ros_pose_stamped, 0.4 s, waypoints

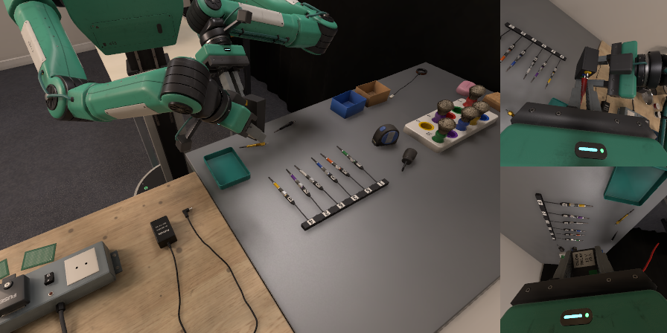R 644 206 223, -18 60 -78, -88 -45 -14, 43. L 583 195 275, 75 10 -65, 39 -86 32, 10. Camera 1120 52 630, -66 21 -72, 32 95 -2
right_pose: {position: {x: 0.6445, y: 0.2061, z: 0.2234}, orientation: {x: -0.816, y: 0.474, z: 0.241, w: 0.226}}
right_gripper: {position: 0.0434}
left_pose: {position: {x: 0.5829, y: 0.1947, z: 0.2747}, orientation: {x: 0.873, y: 0.254, z: 0.411, w: 0.064}}
left_gripper: {position: 0.0104}

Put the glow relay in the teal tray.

right_pose: {position: {x: 0.6414, y: 0.2057, z: 0.2238}, orientation: {x: -0.824, y: 0.459, z: 0.236, w: 0.233}}
right_gripper: {position: 0.0336}
left_pose: {position: {x: 0.5938, y: 0.2007, z: 0.2765}, orientation: {x: 0.869, y: 0.257, z: 0.417, w: 0.062}}
left_gripper: {position: 0.0000}
